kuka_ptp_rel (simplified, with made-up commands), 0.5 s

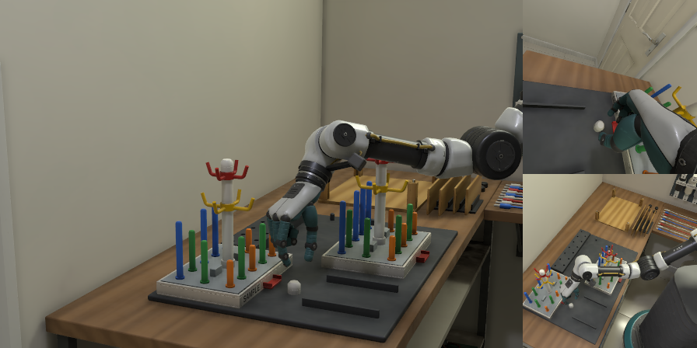R joints 45 -3 58 21 -71 -25, 649 -118 80, -5 14 -99, 88 48 2, 22, tips 15 21 125, 15 73 125, 6 43 74, -10 40 66, -21 39 59. Torso joints 440. Base. Camera 925 1207 541, -15 -96 -22, -99 16 0

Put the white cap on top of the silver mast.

PTP_REL {A1 1.41, A2 -0.67, A3 -6.14, A4 -0.63, A5 4.66, A6 -0.32}
